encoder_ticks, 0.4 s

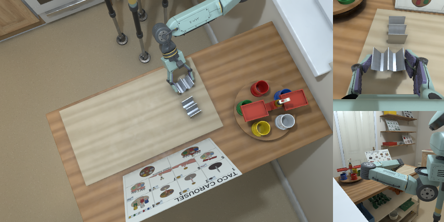R joints -8 102 89 127 124 91 -99, 603 -380 47, 66 -25 -71, -36 -93 0, 80. Torso joints 618. Base. Camera 732 -678 1120, -10 14 -99, 80 60 0
1956,3208,3058,3489,3462,3080,916,80,618,0,0,2048

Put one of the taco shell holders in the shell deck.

1946,3227,3018,3477,3425,3086,944,71,618,0,0,2048
